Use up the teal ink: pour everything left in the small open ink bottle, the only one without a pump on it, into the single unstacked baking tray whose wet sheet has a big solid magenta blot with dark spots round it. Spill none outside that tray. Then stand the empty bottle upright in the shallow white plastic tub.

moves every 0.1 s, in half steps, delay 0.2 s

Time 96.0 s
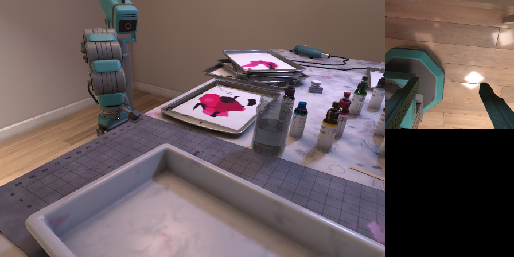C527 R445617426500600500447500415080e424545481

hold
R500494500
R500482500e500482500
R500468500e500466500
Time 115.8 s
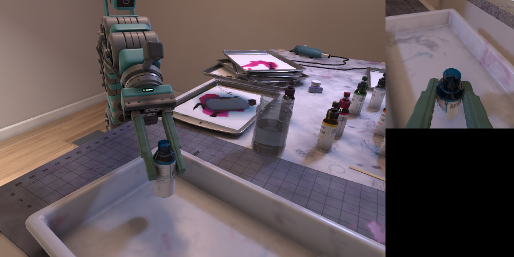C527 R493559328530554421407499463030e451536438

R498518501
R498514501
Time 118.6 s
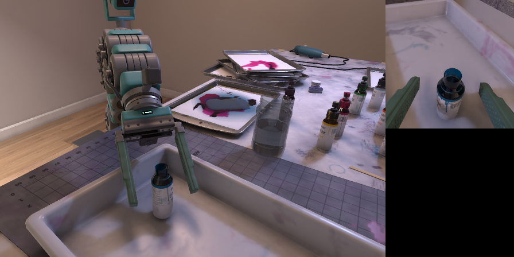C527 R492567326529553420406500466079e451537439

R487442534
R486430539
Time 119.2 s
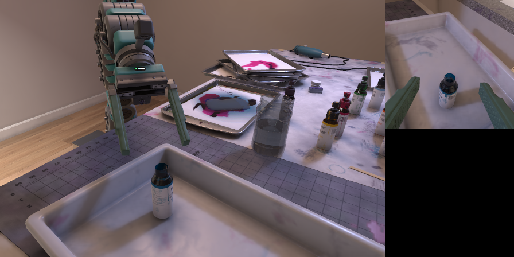C527 R489550336529553420406500466079e448530447

R496472511
R497488505
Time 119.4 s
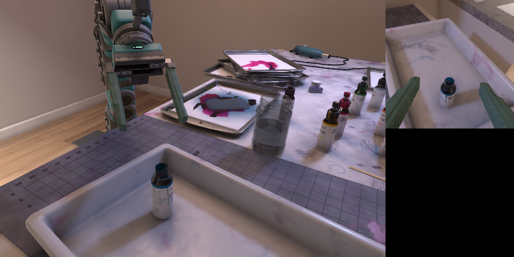C527 R488543340529554421406500466079e448528448

hold
hold
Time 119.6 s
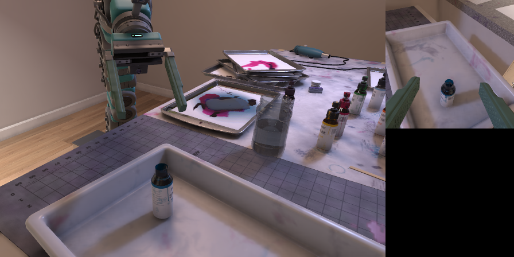C527 R487540341529554421406499466079e448528448

hold
hold
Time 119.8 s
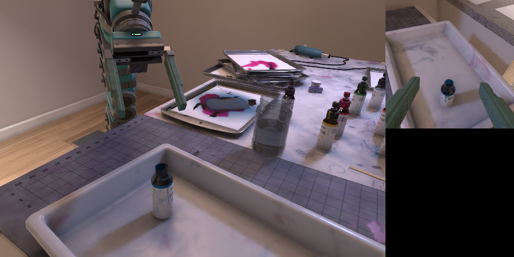C527 R487540341529554421406499466079e448528448

hold
R498496504
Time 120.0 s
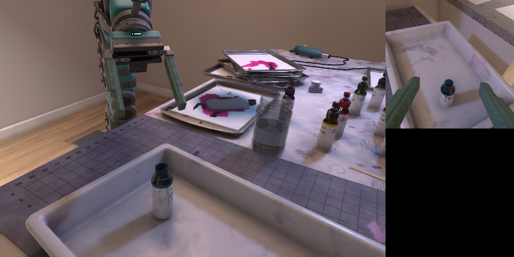C527 R487539341529554421406499466079e448528448

hold
hold
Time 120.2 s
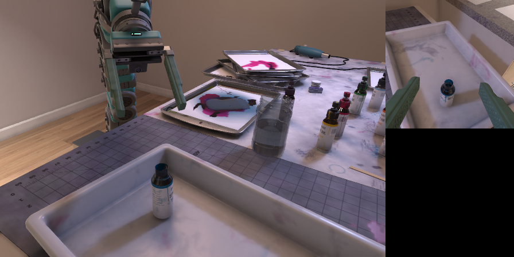C527 R487539341529554421406499466079e448528448

hold
hold
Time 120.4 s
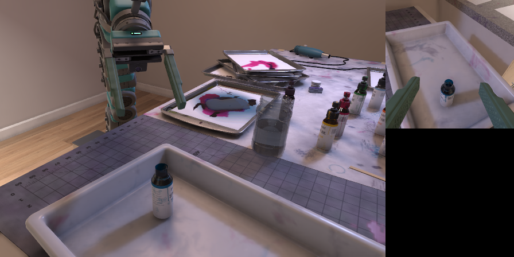C527 R487539341529554421406499466079e448528448

hold
hold
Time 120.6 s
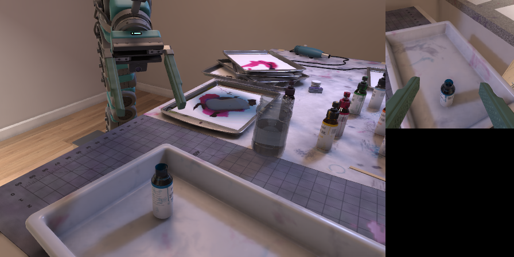C527 R487539341529554421406499466079e448528448

hold
hold
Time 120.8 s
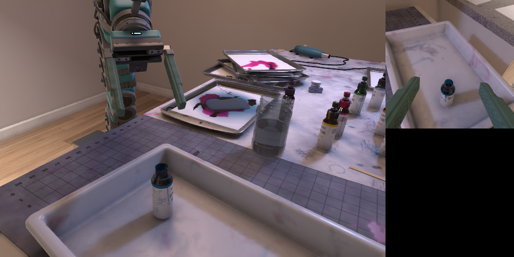C527 R487539341529554421406499466079e448528448

hold
hold
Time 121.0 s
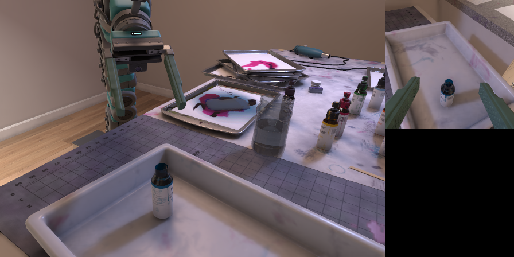C527 R487539341529554421406499466079e448528448

hold
hold
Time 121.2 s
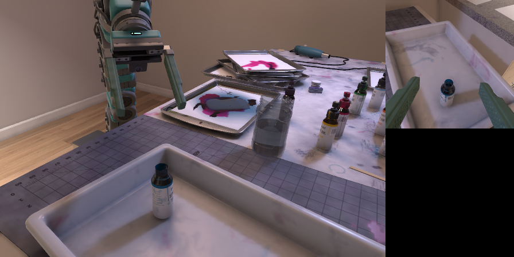C527 R487539341529554421406499466079e448528448

hold
hold
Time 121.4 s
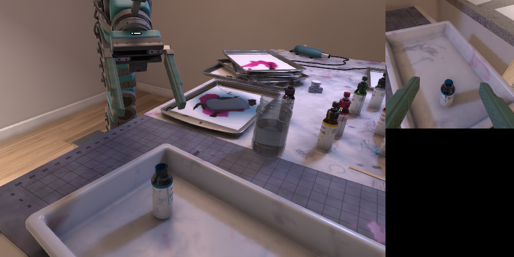C527 R487539341529554421406499466079e448528448

hold
hold
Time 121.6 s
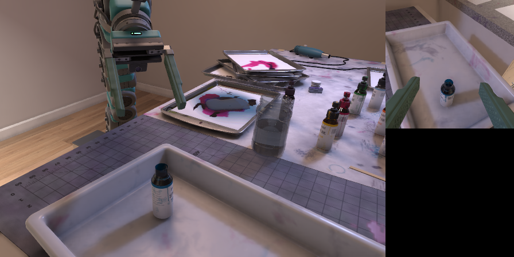C527 R487539341529554421406499466079e448528448

done
